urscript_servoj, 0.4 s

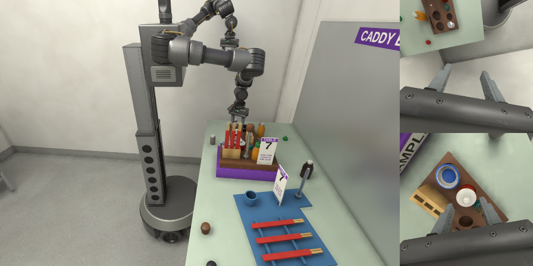R joints 84 1 -122 91 -58 -7 125, 454 -40 934, 0 0 -100, -81 58 0, 52. L joints 127 38 -105 130 -77 27 -120, 410 240 1282, 1 -1 -100, -86 51 -1, 60. Torso joints 917. Base. Camera 212 -1096 1507, 1 86 -51, 100 -1 0
servoj([1.4614, 0.0120, -2.1271, 1.5808, -1.0104, -0.1174, 2.1852]) # right
rq_move(133) # right
servoj([2.2253, 0.6633, -1.8349, 2.2709, -1.3478, 0.4790, -2.0874]) # left
rq_move(116) # left
set_torso([0.917])
set_base([0.000, 0.000, 0.0000])

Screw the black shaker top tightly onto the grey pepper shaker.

servoj([1.4770, 0.1323, -2.1481, 1.8663, -1.0267, -0.2496, 2.2362]) # right
servoj([2.2273, 0.6631, -1.8340, 2.2713, -1.3483, 0.4813, -2.0868]) # left
set_base([0.000, 0.000, 0.0002])
